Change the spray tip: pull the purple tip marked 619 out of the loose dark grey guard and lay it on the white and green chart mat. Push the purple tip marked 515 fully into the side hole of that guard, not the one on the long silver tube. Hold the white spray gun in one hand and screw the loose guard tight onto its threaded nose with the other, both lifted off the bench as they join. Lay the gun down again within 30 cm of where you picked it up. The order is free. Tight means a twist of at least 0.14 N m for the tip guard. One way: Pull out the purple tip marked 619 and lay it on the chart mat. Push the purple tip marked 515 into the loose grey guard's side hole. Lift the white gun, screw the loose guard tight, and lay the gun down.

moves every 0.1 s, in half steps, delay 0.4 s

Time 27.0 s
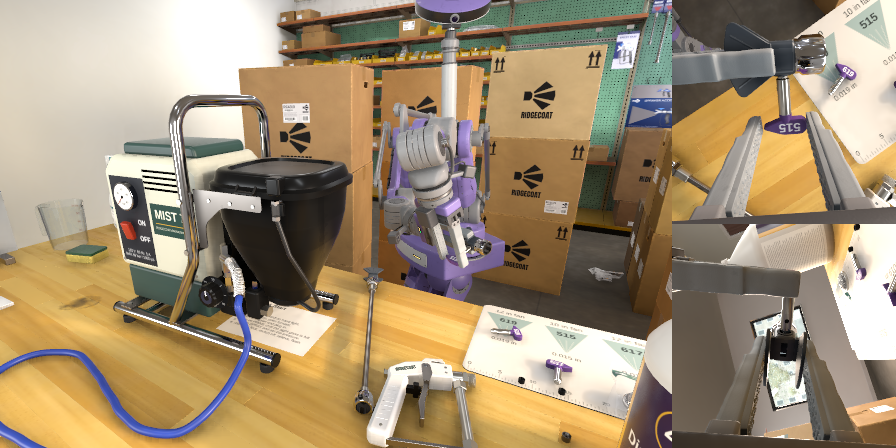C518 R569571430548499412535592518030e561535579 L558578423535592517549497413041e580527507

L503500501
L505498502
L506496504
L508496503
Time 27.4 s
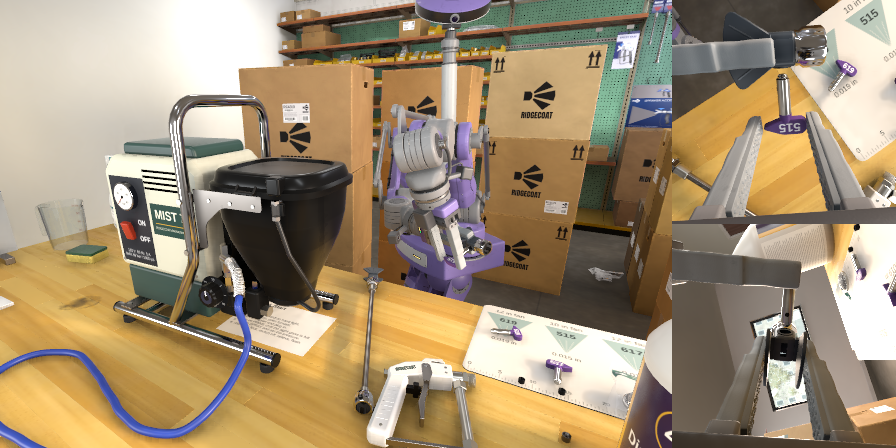C518 R569571430548499412535592518030e561535579 L557578423535592517549497413041e580528506

L511496504
L511496506
L506496504
hold
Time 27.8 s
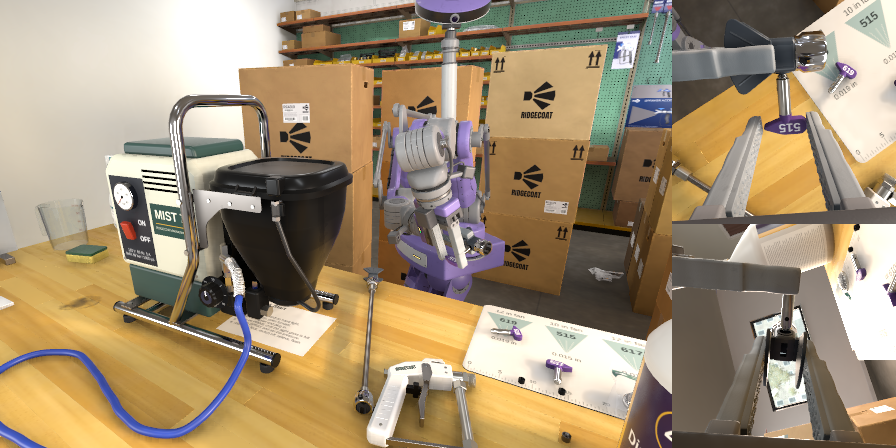C518 R569571430548499412535592518030e561535579 L558578423535592517549497413041e580527507

hold
hold
L507496506
L513492509
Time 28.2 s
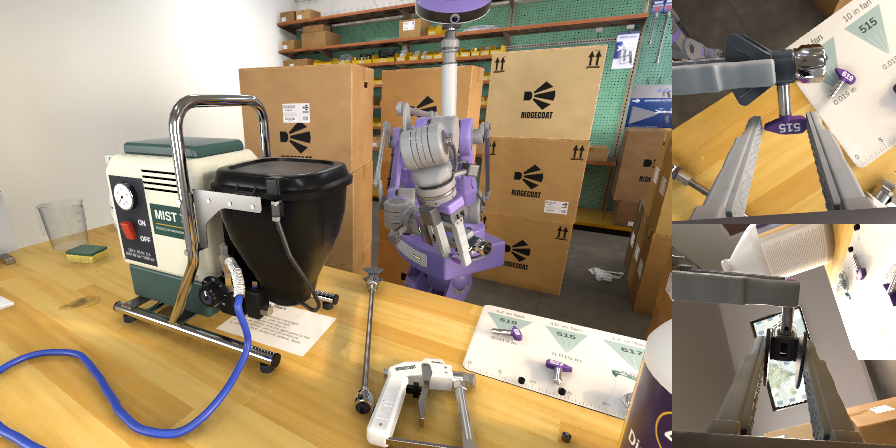C518 R569571430548499412535592518030e561535579 L560577424535592517549497413041e581525508

L518490509
L518490511
L520490510
L520490510
R489504494503504501500 L523488511
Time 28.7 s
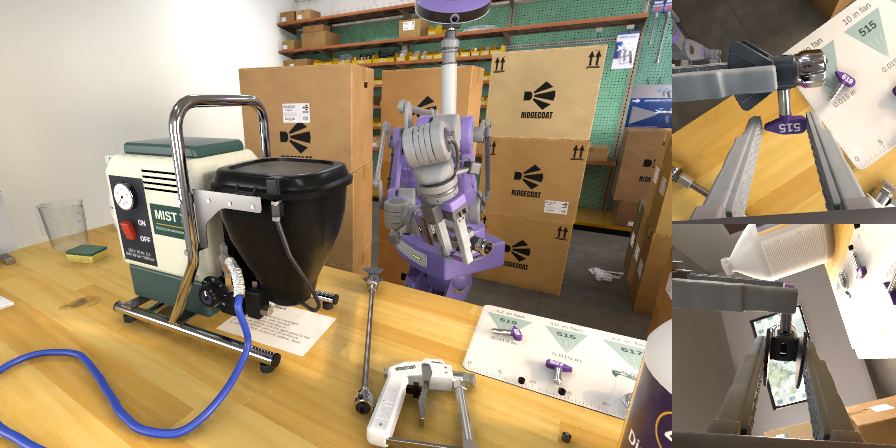C518 R570571430548499412535592518030e561535579 L561576425535592516548497412041e582524509

L521488512
L516492510
hold
hold
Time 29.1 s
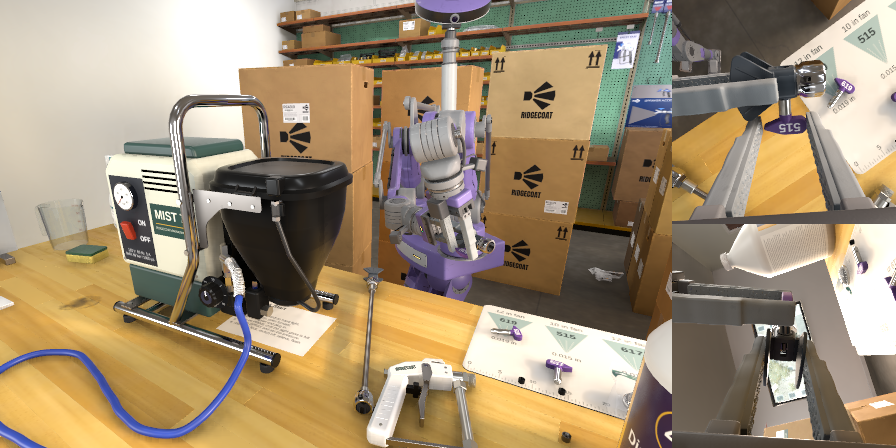C518 R571571431549499413535592519030e561535579 L564575427534593516548497412041e584521512

L516490510
L521488512
L521488512
R478506490
hold
